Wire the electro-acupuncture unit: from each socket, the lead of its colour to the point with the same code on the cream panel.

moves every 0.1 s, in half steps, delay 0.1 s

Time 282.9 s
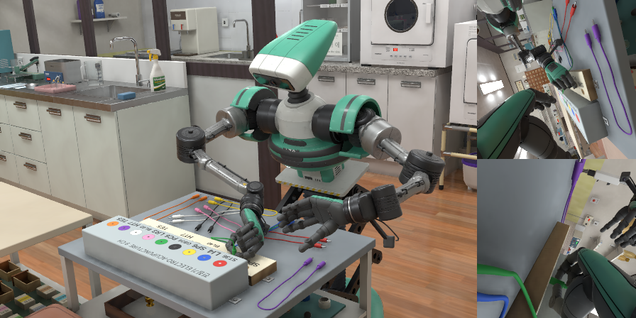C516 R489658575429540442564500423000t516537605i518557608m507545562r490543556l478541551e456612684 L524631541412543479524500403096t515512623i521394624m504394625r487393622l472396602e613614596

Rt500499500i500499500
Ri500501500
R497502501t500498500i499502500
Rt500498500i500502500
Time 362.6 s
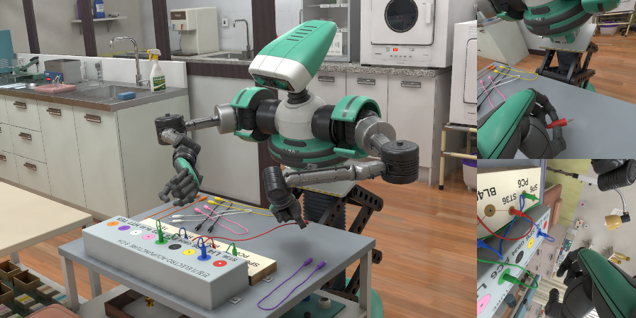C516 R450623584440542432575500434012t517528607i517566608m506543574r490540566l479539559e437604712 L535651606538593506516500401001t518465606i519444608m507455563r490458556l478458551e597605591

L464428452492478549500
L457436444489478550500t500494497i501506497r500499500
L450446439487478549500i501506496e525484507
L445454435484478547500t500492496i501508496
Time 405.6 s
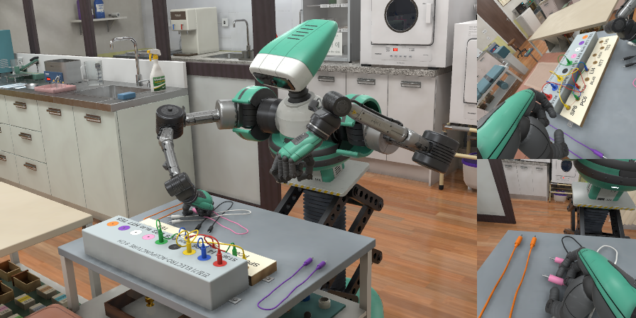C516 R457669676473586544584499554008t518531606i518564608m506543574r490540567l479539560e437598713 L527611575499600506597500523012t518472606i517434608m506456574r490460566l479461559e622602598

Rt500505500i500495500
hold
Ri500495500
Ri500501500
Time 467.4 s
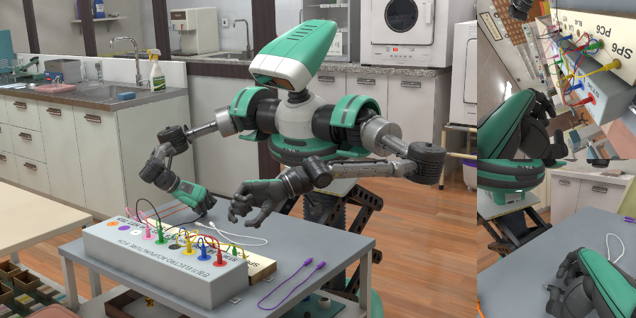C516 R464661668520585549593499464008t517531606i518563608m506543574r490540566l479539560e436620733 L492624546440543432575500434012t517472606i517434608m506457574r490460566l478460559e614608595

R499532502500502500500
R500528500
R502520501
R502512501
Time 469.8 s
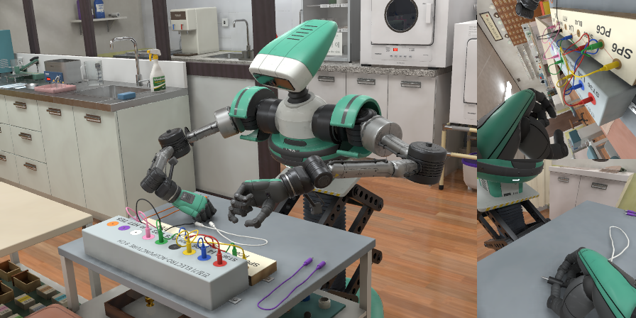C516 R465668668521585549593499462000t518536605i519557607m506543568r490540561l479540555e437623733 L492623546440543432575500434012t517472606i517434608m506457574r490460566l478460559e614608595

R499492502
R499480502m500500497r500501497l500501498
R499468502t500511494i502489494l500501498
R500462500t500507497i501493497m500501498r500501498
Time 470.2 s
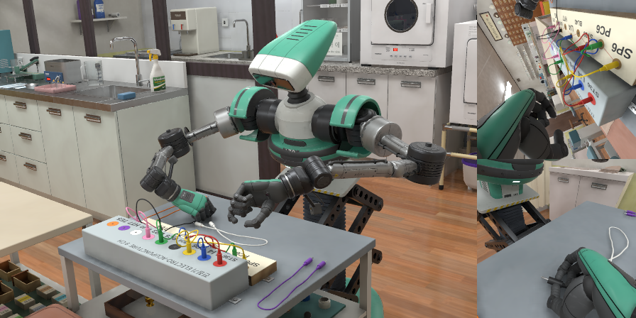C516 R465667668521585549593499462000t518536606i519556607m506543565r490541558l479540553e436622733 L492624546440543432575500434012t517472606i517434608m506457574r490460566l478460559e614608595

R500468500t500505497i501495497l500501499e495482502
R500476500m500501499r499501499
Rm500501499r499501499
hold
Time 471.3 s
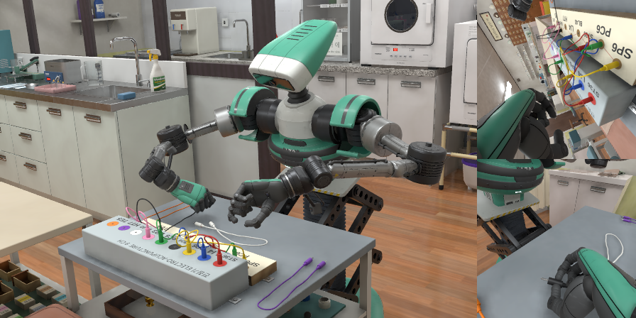C516 R465660668521585549593499462001t518535605i519557607m506545562r490542556l478542551e435619734 L492624546440543432575500434012t517472606i517434608m506457574r490460566l478460559e614608595

R497444471471506511500
R498428455461508516500
R498424440455510518500
R497428427454510520500i501494497r500501500
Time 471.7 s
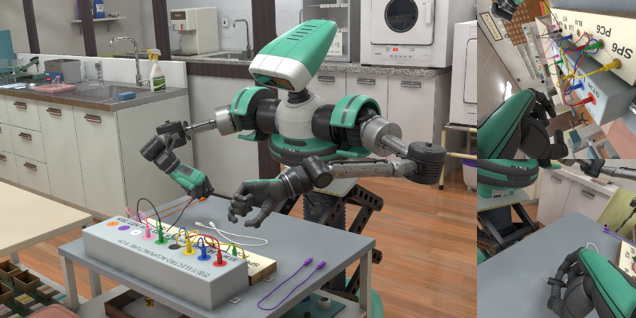C516 R464647660514595526591498458001t518535605i519557607m506545562r490542556l478542551e434615736 L492623546440543432575500434012t517472606i517434608m506457574r490460566l478460559e614608595

R496436413454510521500
R496444404454512521500t501508497i502492496e497480472
R496454398454512521500t501509496i502491495
R494462393455510524500t501510495i502490494
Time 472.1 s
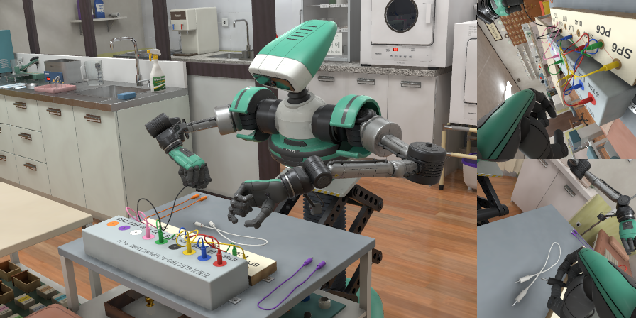C516 R462634639499600492587497451001t518535606i519557607m506545562r490543556l478542551e434611732 L492624546440543432575500434012t517472606i517434608m506457574r490460566l478460559e614608595

R493472390455510524500t501512494i501489494
R494478388455512524500t502513493i502488493
R492488388457512525500
R492494388456512527500t502514493i503487493e512506457
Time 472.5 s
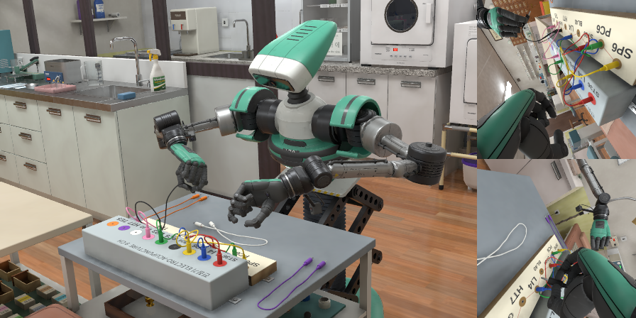C516 R460628614481591462584495446000t518536606i519556607m506545562r490543556l478542551e435611723 L492624546440543432575500434012t517472606i517434608m506457574r490460566l478460559e614608595

R490502391455512528500e513510460
R487508394455514528500e517518461
R486518402457514529500
R486522411457512529500
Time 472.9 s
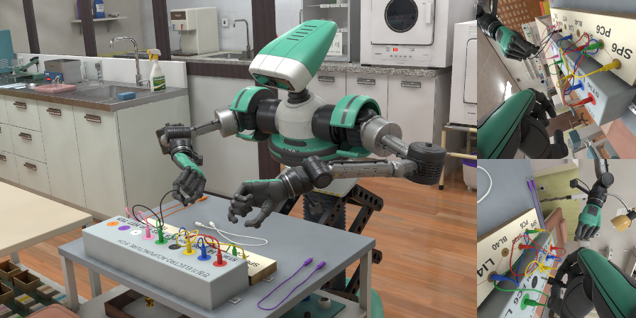C516 R457627590460569439579493440000t518536606i519556608m506545562r490543556l478542551e438613713 L492624546440543432575500434012t517472606i517434608m506457574r490460566l478460559e614608595

R486530422461512529500
R483536434467510525500
R486540452478506516500
R489538471
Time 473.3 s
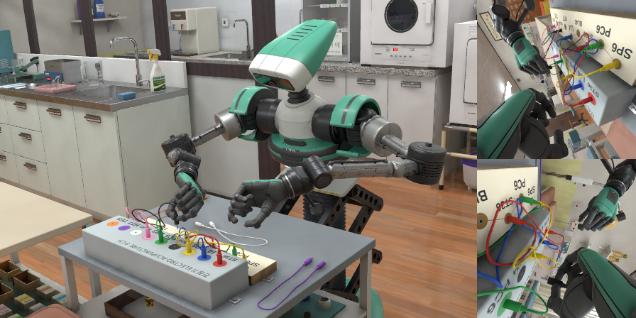C516 R453632574445543428576491436000t518536606i519556608m506545562r490543556l478542551e443621705 L492624546440543432575500434012t517472606i517434608m506457574r490460566l478460559e614608595

R493528486497502503500t501512494i502489494
R495516496t500508496i501492496
R498508499t500506497i501494497
R500502500
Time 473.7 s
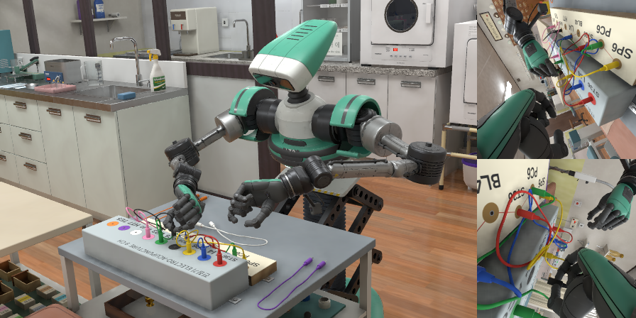C516 R452637571443540428576491435000t517536606i518556608m506545562r490543556l478542551e446625703 L492624546440543432575500434012t517472606i517434608m506457574r490460566l478460559e614608595

hold
hold
R500504500503500499500
R500508500503500497500
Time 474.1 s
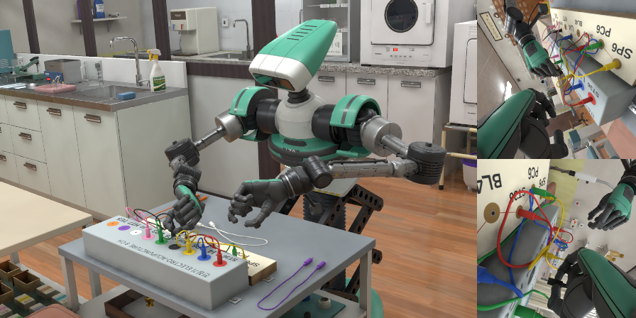C516 R452637571443540428576491435001t517535606i518556608m506545562r490543556l478542551e446625703 L492624546440543432575500434012t517472606i517434608m506457574r490460566l478460559e614608595

R500512500503498497500
R502516501506498496500
R499516502
R502514501
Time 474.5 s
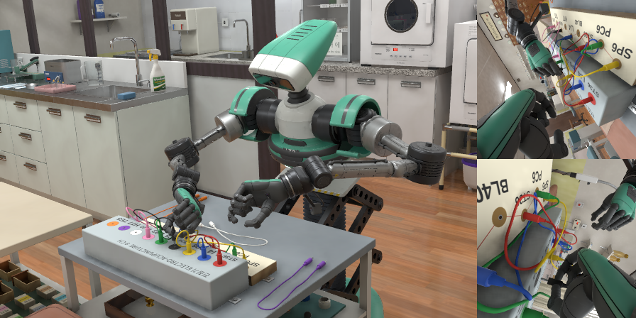C516 R452641571445544429576491435001t517535606i518556608m506545562r490543556l478542551e446625702 L492624546440543432575500434012t517472606i517434608m506457574r490460566l478460559e614608595

R500512500
R500506500
hold
Rt501507497i501493496
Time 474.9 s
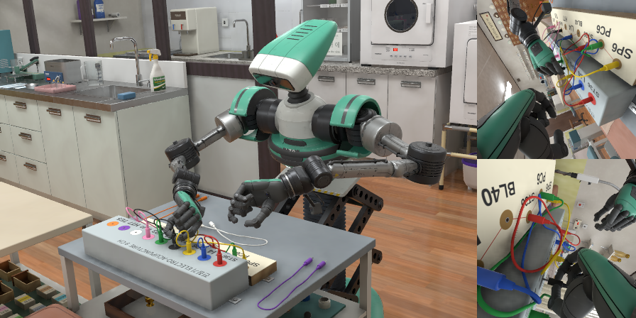C516 R452642571445544429576491435001t517535606i518557608m506545562r490543556l478542551e446625702 L492623546440543432575500434012t517472606i517434608m506457574r490460566l478460559e614608595

Rt502508496i502492495
Rt502510495i502490494
R500502500t502513493i502488492m500500501
R499506502t503520488i504482488
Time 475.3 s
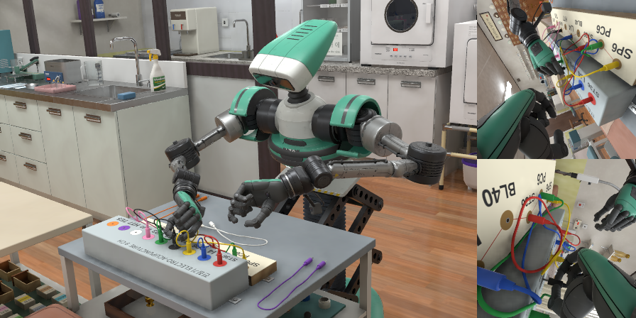C516 R452642571445544429576491435000t517535606i519556607m506545562r490543556l478542551e446625703 L492624546440543432575500434012t517472606i517434608m506457574r490460566l478460559e614608595

R499512502t504522486i504480485
R497518503
R497522503i504479485
R497524503
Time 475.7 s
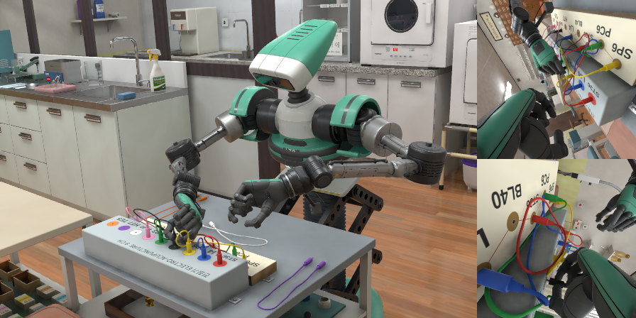C516 R452644571445544429576491436000t516536606i519556608m506545563r490543556l478542551e447626703 L492623546440543432575500434012t517472606i517434608m506457574r490460566l478460559e614608595

R497528503m500500499
R497530503
R497524503
hold
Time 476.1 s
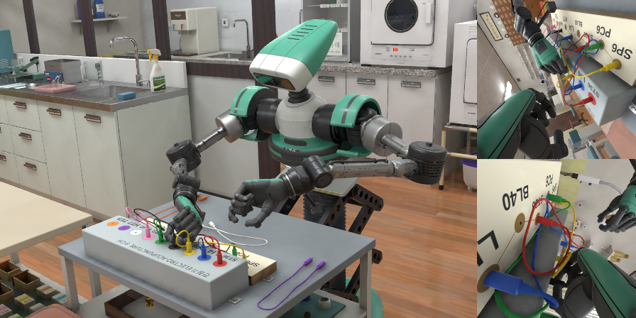C516 R452645571445543428576490436000t515537605i518557608m506545562r490543556l478542551e447627703 L493623547440543432575500434012t517472606i517434608m506457574r490460566l478460559e614608595

R497518501
R499510502
R500502500
hold
R499502502
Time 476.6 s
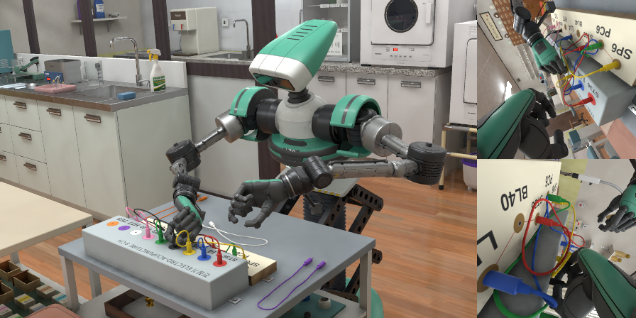C516 R452645571445544429576491435000t515537606i518557608m506545562r490543556l478542551e447627703 L492624546440543432575500434012t517472606i517434608m506457574r490460566l478460559e614608595

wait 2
Rt504520488i504481487m500500501r500500501 Lt500499500i500502499
Rt503509495i502491493m500499505r500499502l500500502 Lt501492498i502508497m500500498r500500499l500500499
Rt502497500i500504498m500497508r500499505l501498503 Lt500498499i500502499m500500501r500500501l500501500
Rt502492501i499509500m500499507r500498505l501497507 Lt501492497i501507497m500500499r500500499l501500499
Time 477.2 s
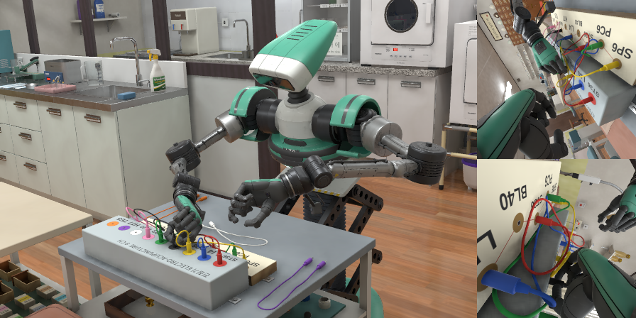C516 R452645571445544429576491435000t516536606i519557608m506545564r490543557l478542551e447627703 L492623546440543432575500434009t517470606i518436607m506457573r490460565l478460559e614608595

Rt502491501i499510500r500499504l501498506 Lt500502502i499498502m500500501r500500501l501500501
Rt500493501i499507501m500500503
R500498500i500502500m500500504r500500502 Lt499504502
Rr500500502l500500501
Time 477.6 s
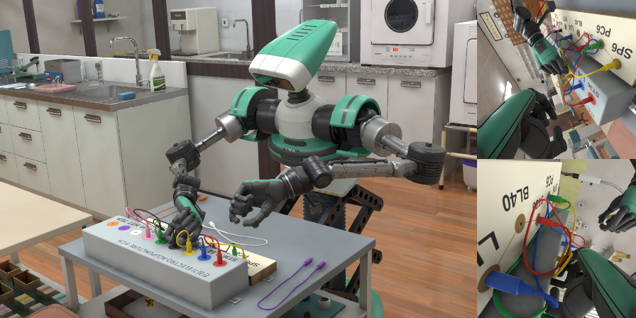C516 R452646571445544429576491435010t518530606i518567607m506543571r490541562l479539558e447627703 L492624546440543432575500434005t518468606i518438607m506457573r490460566l479461559e614608595

Ri500499500r500500502 Lt500501500i500499500
R499498502t499497500r500500502
R500494504t499497501
R504488511t499497501r500499501
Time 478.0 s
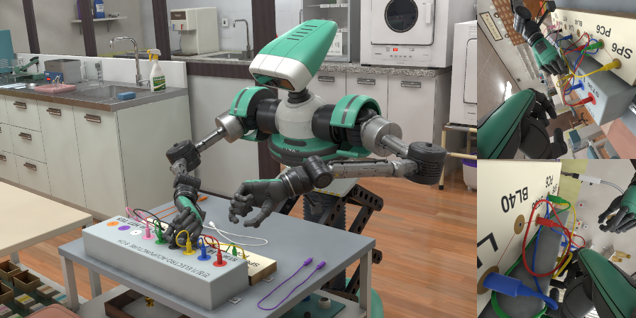C516 R452646571445544429576491435011t518529606i518566607m506543574r490541565l478539559e447627703 L492624546440543432575500434008t518469607i518436608m506457574r490460566l479461560e615608595

R507476518r500499501 L497498507503496499500
R510460526 L494498519507490494500
R508444543499496502500t500501500 L487496536514484489500
R501432564501492503500 L478496556522476484500
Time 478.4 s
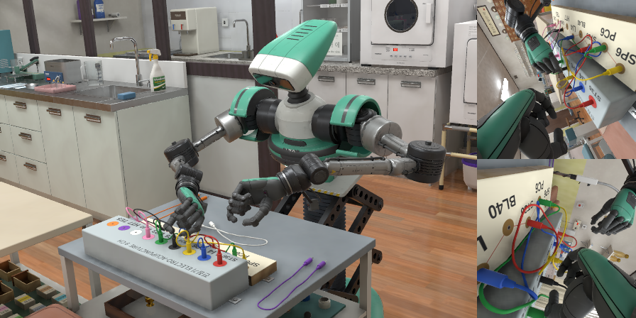C516 R454639576445544429576491436014t517526607i518566607m506543574r490540566l478539559e445627706 L492624549445547431578500437008t518469607i518436608m506457574r490460566l479461560e614607595

R486434583503490503500 L472496575530468480500
R470448598502486505500 L467498586535464480500
R459466609502484505500 L464498593536462483500
R453480615503486503500 L463500601539460486500e426484485
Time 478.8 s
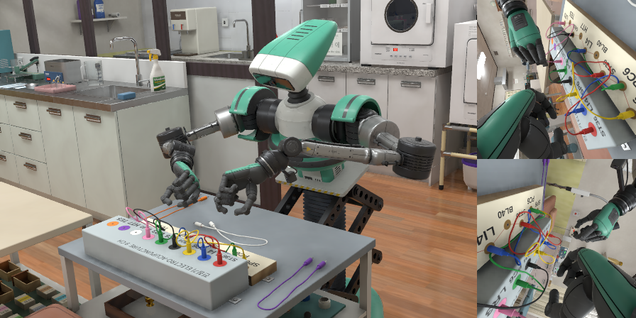C516 R450627594449542425582495442012t517527607i518566607m506543574r490540566l478539559e437618721 L486624565468568434590500456008t518470607i518436608m506457574r490460566l479461560e607604592

R448490615503486503500 L461502605540460489500e420482489
R446498614503486503500 L462506608542462490500e415488494
R444500613503488503500 L461510610543464492500e413494499
R446504610504488502500 L461514610541464496500e418498504
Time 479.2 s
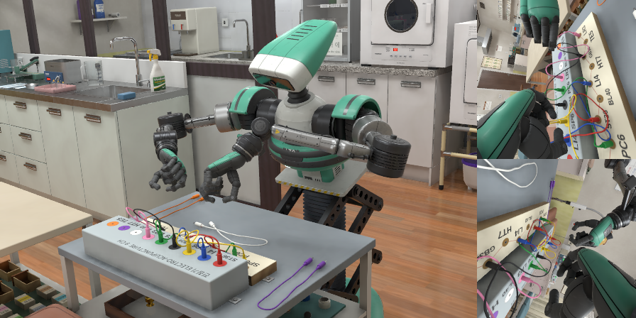C516 R439625619455542421587498450012t517527607i518566607m506543574r490540566l478539559e434610748 L479626589491587452599501484008t518470607i518436608m506457574r490460566l479461560e590601590

R453504593502490501500 L461516610542462499500
R467502566500492500500 L465520607541462500500
R481502540 L466524603541464505500
R490502518 L469530598541464507500
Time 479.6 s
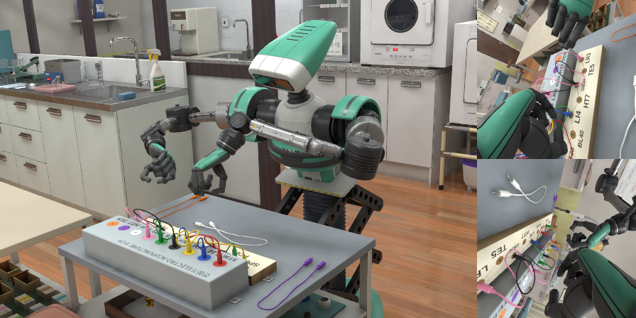C516 R431626636460542419590500455012t517527607i518566607m506543574r490540566l478539559e439607766 L472630613502598479599500511008t518470607i518436608m506457574r490460566l479461560e573602592

L471532592541462511500
L473538587540462513500e467534516
L477542577539464515500
L481546568536464518500
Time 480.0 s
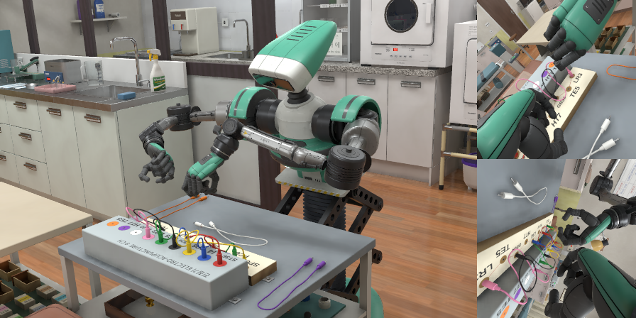C516 R430626637460543419590500456012t517527607i518566607m506543574r490540566l478539559e440606768 L465638634496599509592500538008t518470607i518436608m506457574r490460566l479461560e563609595

L486554557534462521500
L489560545534462523500
L493562536532466522500
L499562523527470523500
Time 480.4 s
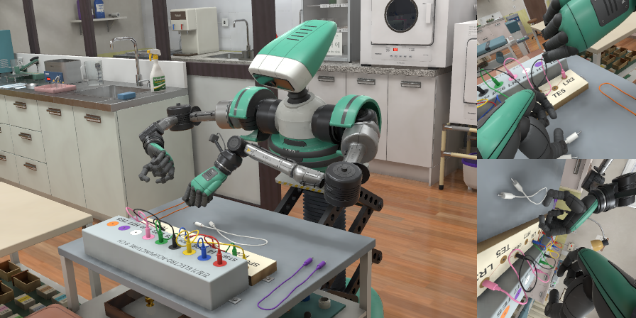C516 R430626637460543419590500455012t517527607i518566607m506543574r490540566l478539559e440606768 L461649646475592530578501562008t518470607i518436608m506457574r490460566l479461560e562621598

R500498500 L501554513519478517500e528548512
L501538507511488509500
L500520504505494504500
hold
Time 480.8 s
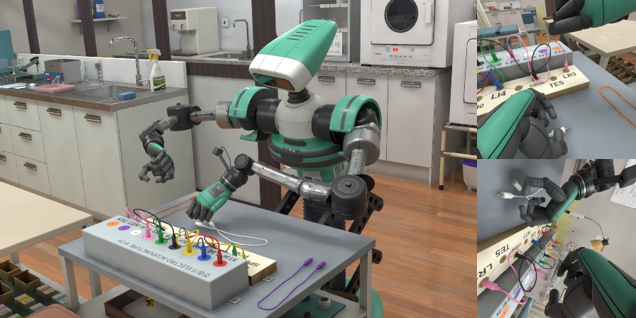C516 R430626637460543419590500455012t517527607i518566607m506543574r490540566l478539559e440606768 L461659649462584537569499572008t518470607i518436608m506457574r490460566l479461560e567632601

hold
hold
hold
L500508500
L499518497
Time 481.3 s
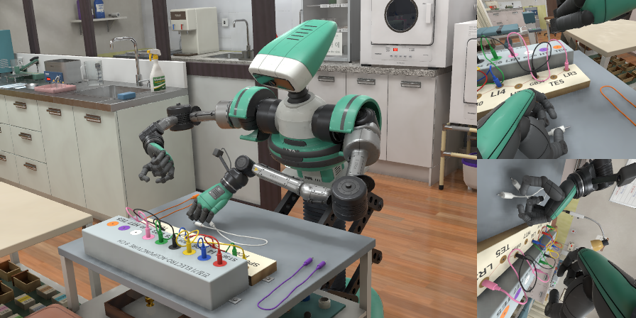C516 R430626637460543419590500455012t517527607i518566607m506543574r490540566l478539559e440606768 L461659649461584537569500573008t518470607i518436608m506457574r490460566l479461560e567633602

L499528497499502502500
L500530500
L500526500
L500522500
